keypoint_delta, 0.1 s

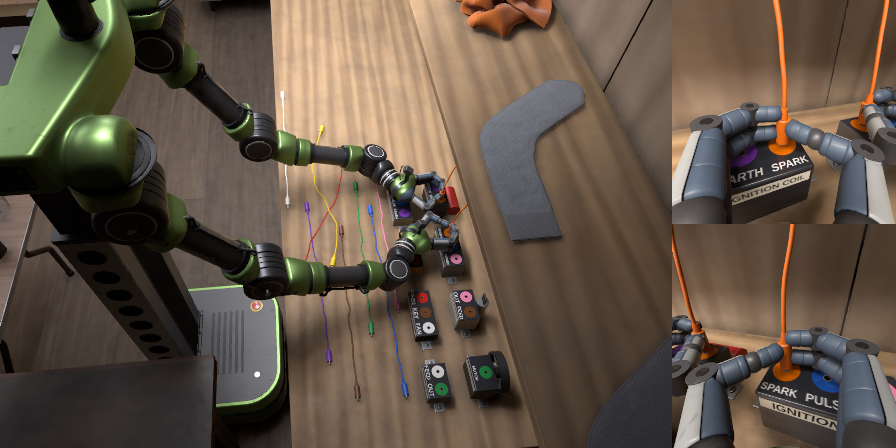R 316 1194 819, 92 1 40, 40 -6 -92, 3, tips 0 -9 124, 12 10 129, -12 12 131. L 305 1196 926, 98 1 -22, -22 8 -97, 3, tips 0 10 123, 12 -10 130, -12 -12 131. Base. Camera 1284, 0 82 57, 100 0 0

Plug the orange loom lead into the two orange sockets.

R495519498502503496499503504t500520485i500481487m500478485 L496519501502502505500502496t500481485i500520486m500522485 B500500500
